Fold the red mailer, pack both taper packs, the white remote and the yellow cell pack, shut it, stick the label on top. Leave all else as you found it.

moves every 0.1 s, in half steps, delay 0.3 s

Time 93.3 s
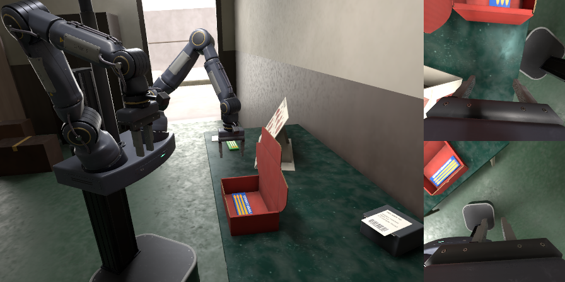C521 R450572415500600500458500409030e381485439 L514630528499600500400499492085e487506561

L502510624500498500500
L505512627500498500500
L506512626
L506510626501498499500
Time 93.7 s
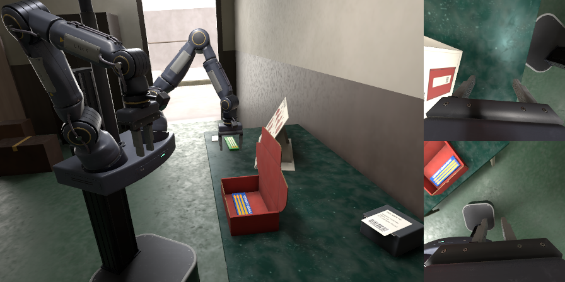C521 R450572415500600500458500409030e381485439 L514633554499600501400499492085e483506575

L506510629
L508510624500498500500
L506512623500498500500
L506512626499496499500
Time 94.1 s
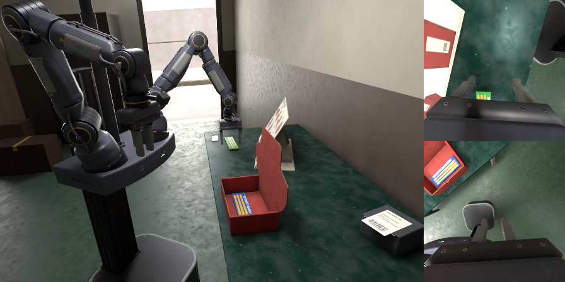C521 R450572415500600500458500409030e381485439 L516635580499600500400499490085e479508589

L505510622
L503510609
L501508585
L501504545
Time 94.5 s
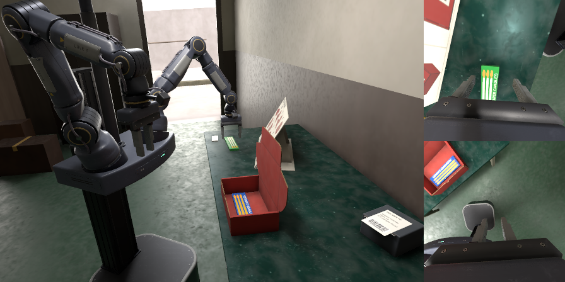C521 R450572415500600500458500409030e381485439 L518638605499600500401499489085e476514601

L499500516501498499500
L499496501
hold
hold
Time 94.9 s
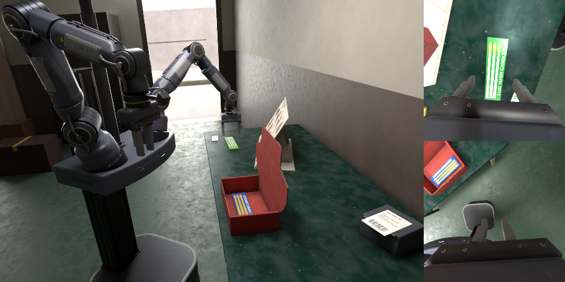C521 R450572415500600500458500409030e381485439 L519640623499600499401499488085e473520609

hold
L497498497
hold
hold
hold
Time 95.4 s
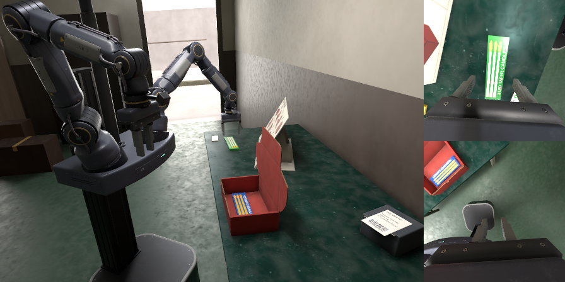C521 R450572415500600500458500409030e381485439 L519640624500600500401500487085e473520609

L496528499
L494556497
L494564497499502499500
L496550499500502497460
L496540499501500499460
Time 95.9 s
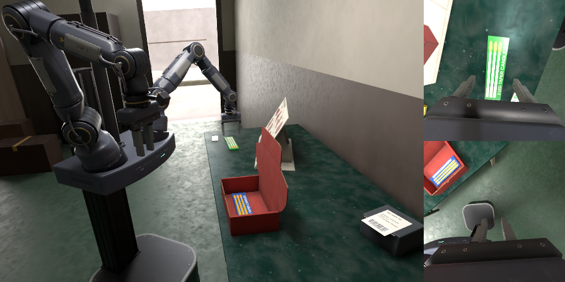C521 R450572415500600500458500409030e381485439 L519642623500600500401500487085e474521609

L499532499500500500460
L499520499500500500500
L497506500500500500460
L497498500500500500460
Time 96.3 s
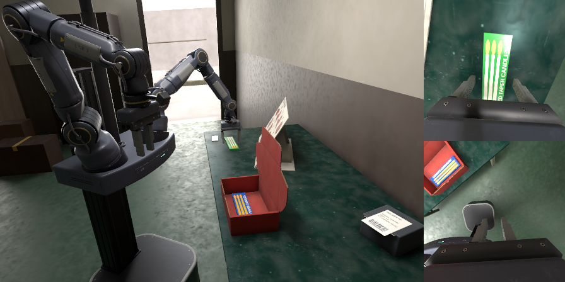C521 R450572415500600500458500409030e381485439 L519653623501600500401501488085e478528612

L497496500500500500490
L499498499500500500490
L499498499500500500490
L499498499500500500490
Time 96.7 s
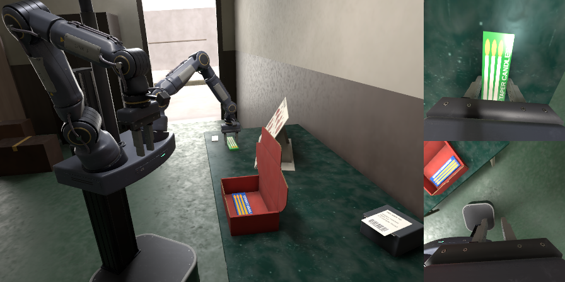C521 R450572415500600500458500409030e381485439 L519656623500600500401500488053e479531612

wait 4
L497470500
L496444496
L497432475
L496440446500500503500
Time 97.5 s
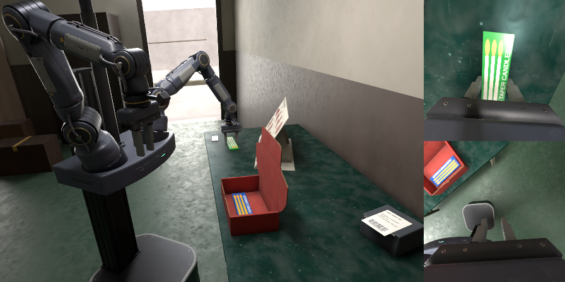C521 R450572415500600500458500409030e381485439 L519656623500600500401500488053e479531612

L493452415500502503500
L491464391500502503500
L491472380
L491476380501502501500
